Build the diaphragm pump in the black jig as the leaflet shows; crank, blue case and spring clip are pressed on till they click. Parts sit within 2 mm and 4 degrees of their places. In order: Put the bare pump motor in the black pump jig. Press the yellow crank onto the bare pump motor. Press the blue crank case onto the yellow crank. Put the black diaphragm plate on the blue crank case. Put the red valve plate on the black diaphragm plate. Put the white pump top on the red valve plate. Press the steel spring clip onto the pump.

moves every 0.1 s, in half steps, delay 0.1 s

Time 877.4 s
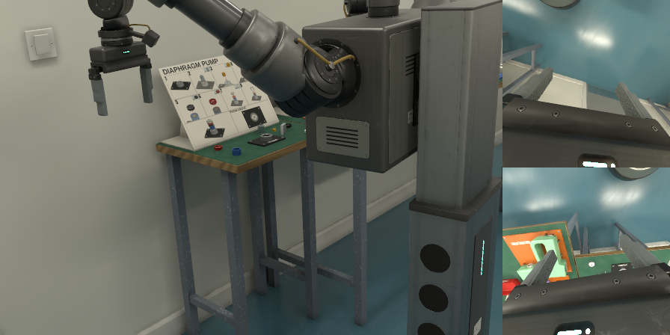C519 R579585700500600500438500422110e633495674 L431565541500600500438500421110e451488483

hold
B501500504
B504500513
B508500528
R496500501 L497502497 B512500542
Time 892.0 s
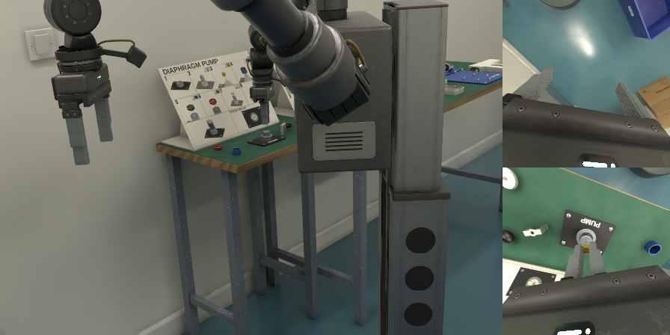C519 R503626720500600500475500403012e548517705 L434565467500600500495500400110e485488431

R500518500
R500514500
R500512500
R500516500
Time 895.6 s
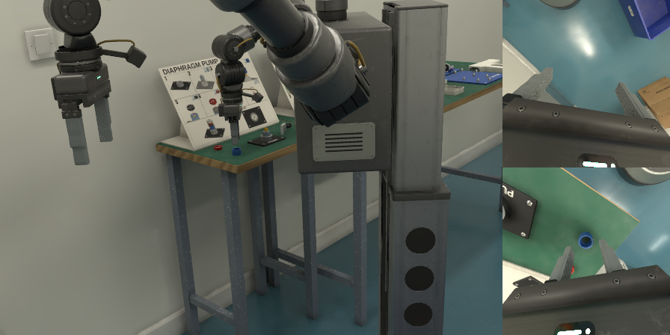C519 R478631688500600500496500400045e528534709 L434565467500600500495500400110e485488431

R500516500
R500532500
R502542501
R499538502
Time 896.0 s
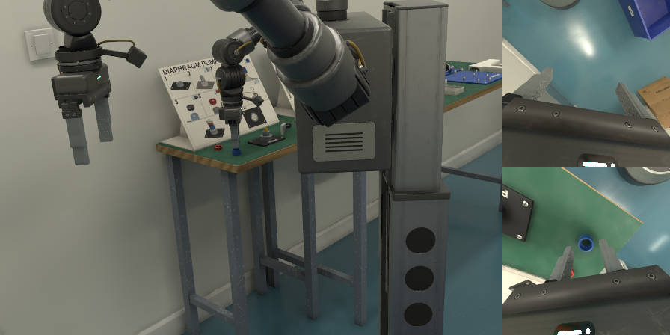C519 R478634688501600500496500400045e527535709 L434565467500600500495500400110e485488431

R499528502
R500518500
R501508498
R501504498
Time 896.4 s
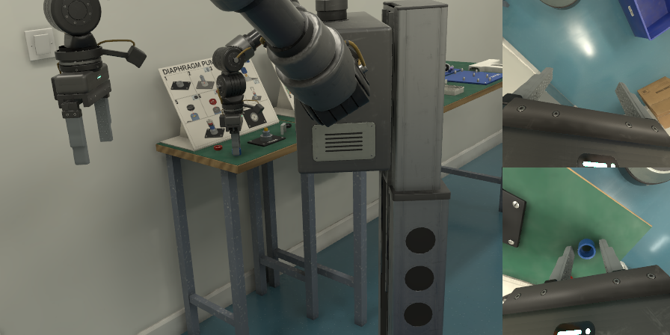C519 R478640688500600500496500400045e524536709 L434565467500600500495500400110e485488431

hold
R500500500500500500460
R500500500500500500460
R500500500500500500460
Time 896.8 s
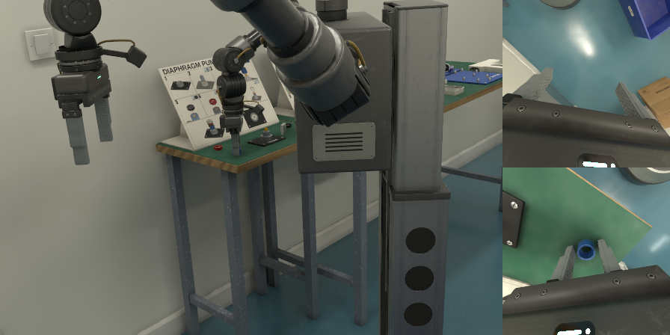C519 R478640688500600500496500400033e524536709 L434565467500600500495500400110e485488431

hold
R501496502
R506486508
R512474516
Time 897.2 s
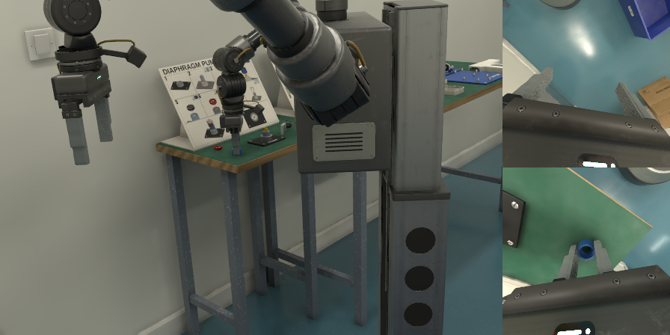C519 R478640689500600500496500400027e524536709 L434565467500600500495500400110e485488431

R518472524e548518507
R523474529e541500503
R526478532
R529476537
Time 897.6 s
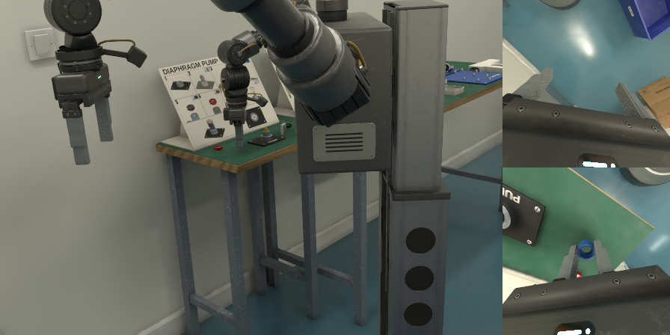C519 R482635693500600499496499400027e532539710 L434565467500600500495500400110e485488431

R542472551
R554466567
R563466580
R565470580
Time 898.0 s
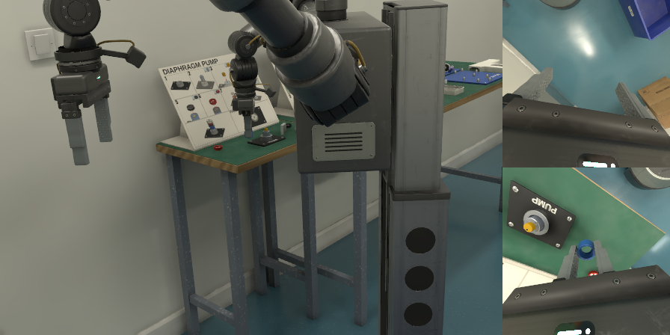C519 R490629703500600500496500400027e538525708 L434565467500600500495500400110e485488431

R558478574
R549484563
R535492545
R523496529502500501500
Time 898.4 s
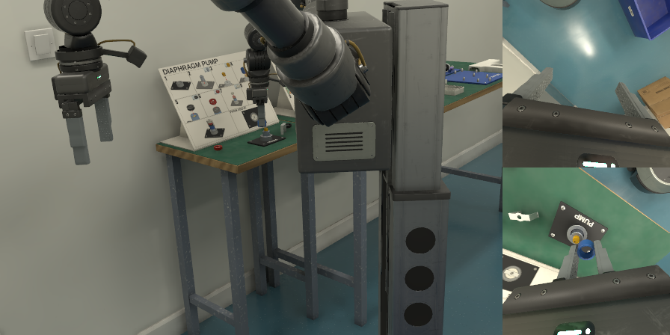C519 R501625717500600499496499400027e545514704 L434565467500600500495500400110e485488431

R510500515
hold
hold
hold
R501512498
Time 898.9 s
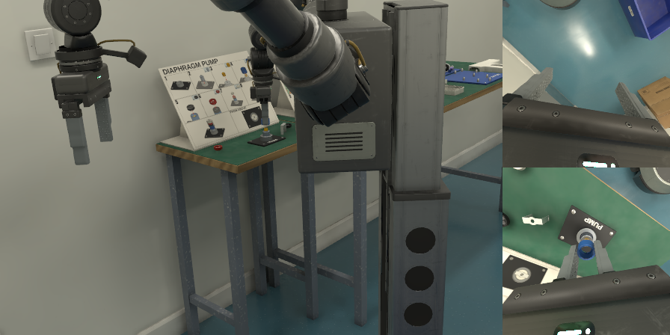C519 R503625720500600500496500400027e546513703 L434565467500600500495500400110e485488431

R501522498
R502528501
R499524502
R500518500
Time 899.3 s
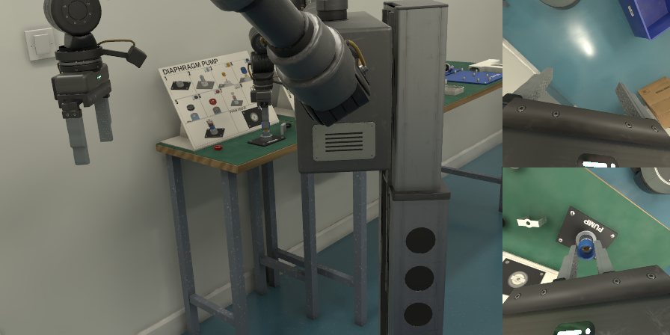C519 R503629720500600500496500400027e546516704 L434565467500600500495500400110e485488431

R501514498
R501514498
R500518500
R500520500
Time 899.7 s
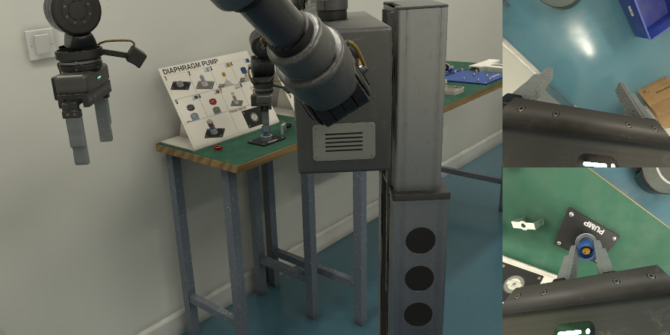C519 R503632720500600500496500400027e545518705 L434565467500600500495500400110e485488431

R500526500
R500526500
R500524500
R500518500
R500510500
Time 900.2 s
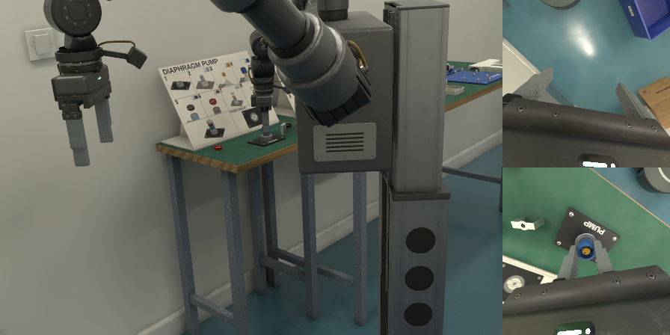C519 R503632720500600501496501400027e545519706 L434566466500600500495500400110e485488431

R500506500
R500504500498500499517
hold
hold
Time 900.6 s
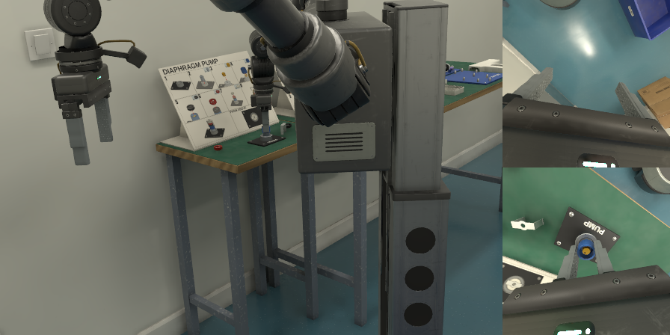C519 R503632720500600500496500400028e545518705 L434565467500600500495500400110e485488431

hold
R500498500
hold
hold
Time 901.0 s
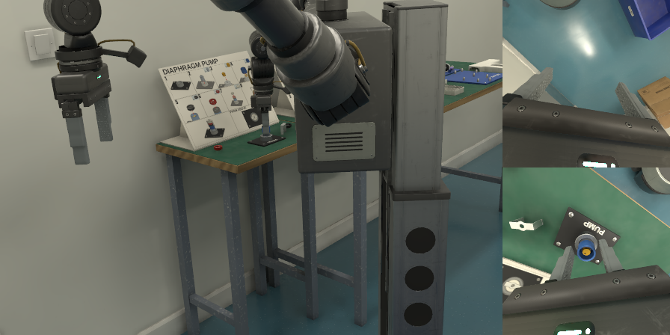C519 R503632720500600500496500400044e545519706 L434565467500600500495500400110e485488431

hold
R500482500
R501462502
R508438515
R518432532
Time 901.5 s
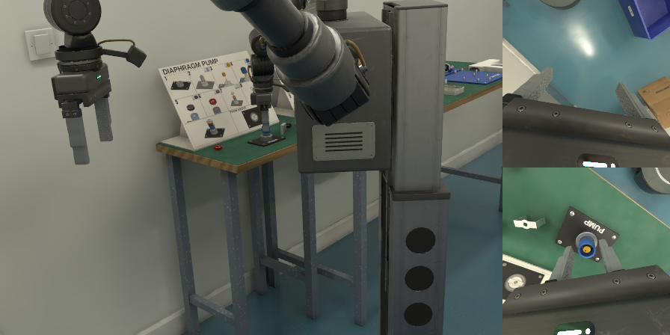C519 R503629720500600500496500400044e546516705 L434565467500600500495500400110e485488431

R533446561
R543474585
R547502598
R547520598
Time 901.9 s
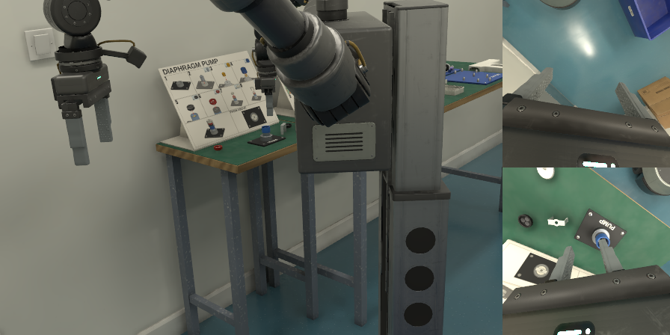C519 R508619730500600500496500400044e548510702 L434565467500600500495500400110e485488431

R548532596
R547536592
R542538580
R535536568
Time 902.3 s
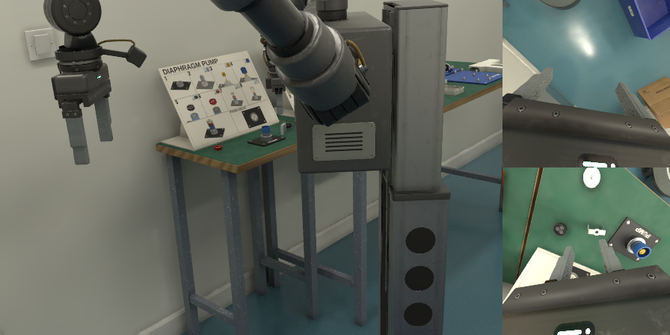C519 R517624749500600499496499400044e547517705 L434565467500600500495500400110e485488431

R524530548
R516524531
R506512514
hold
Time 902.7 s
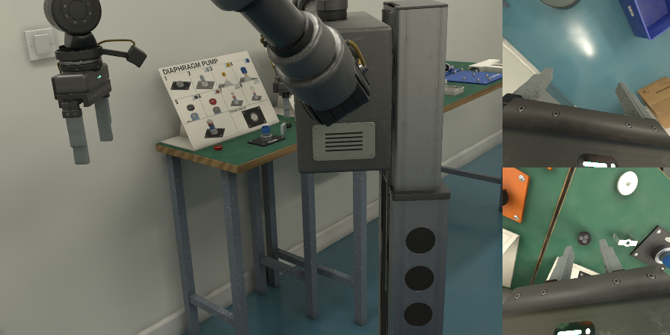C519 R523630759500600499496499400044e544526708 L434565467500600500495500400110e485488431

hold
hold
hold
R500516500
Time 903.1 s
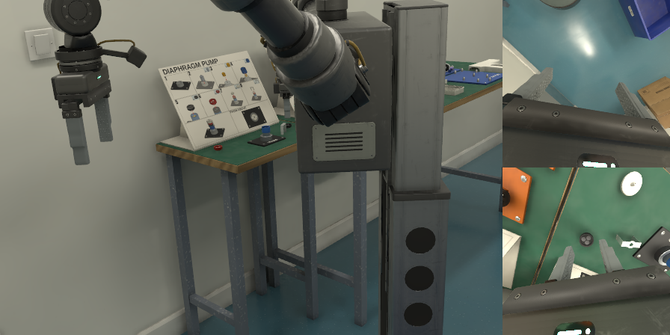C519 R523631760500600500496500400044e544526708 L434565467500600500495500400110e485488431

R500530500
R501542498
R500538500
R500530500
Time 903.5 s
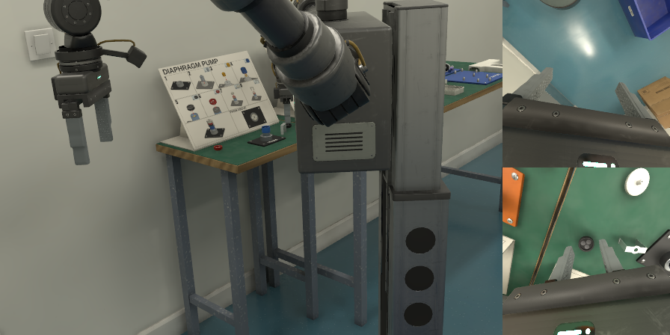C519 R523636760500600500496500400044e543530709 L434565467500600500495500400110e485488431

R500518500
R500508500
hold
hold
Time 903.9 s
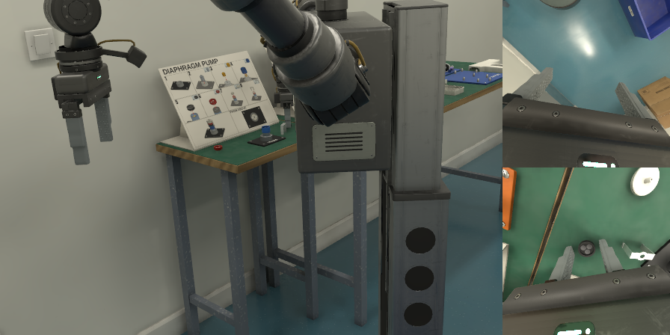C519 R523640760500600500496500400044e543533709 L434565467500600500495500400110e485488431

R501500498500500500460
R501500498500500500460
R500500500500500500460
R500500500500500500467
hold
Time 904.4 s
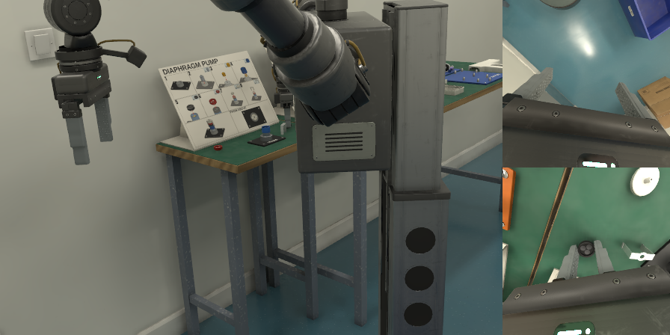C519 R523640760500600500496500400028e543533709 L434565467500600500495500400110e485488431

hold
R498496499
R499484498500508500500
R496468493500516500500
R488448476500526500500e510448488
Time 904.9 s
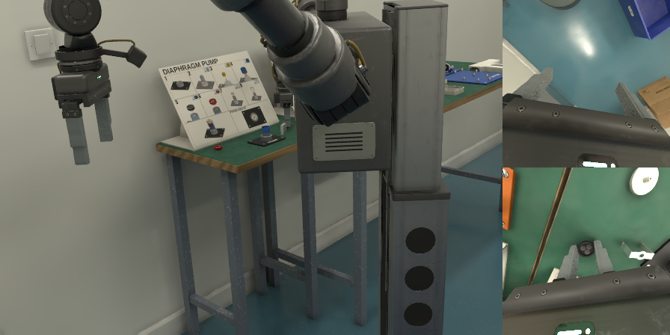C519 R523639759500600500494500400028e543532709 L434565467500600500495500400110e485488431

R479436457500530500500
R470438438500534500500
R461450423500534500500
R458464414498534499500
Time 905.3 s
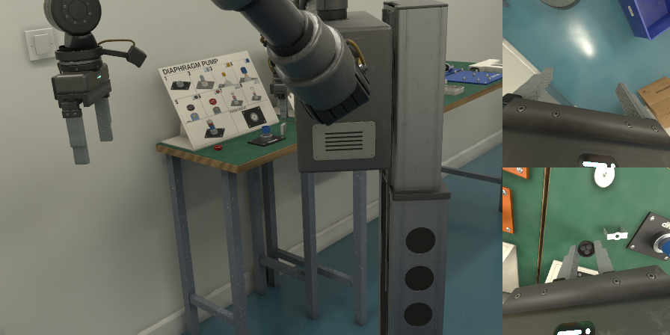C519 R519628752500600501476501403028e546522706 L434565467500600500495500400110e485488431

R456476411498534499500
R454484411498534499500
R454490411498534501500
R458494418498534501500
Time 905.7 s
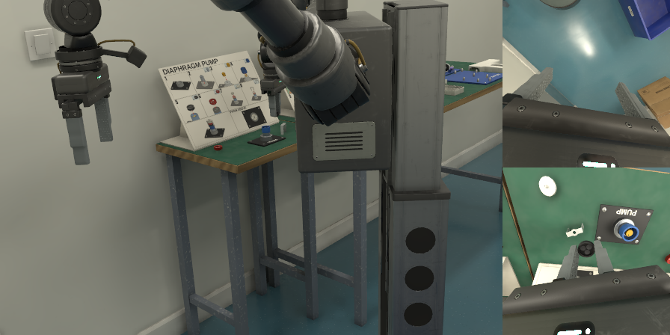C519 R511623736500600501454501411028e550516704 L434565467500600500495500400110e485488431

R465500430500534500500
R475504449500530500500
R482508466500524500500
R492504485498514499500
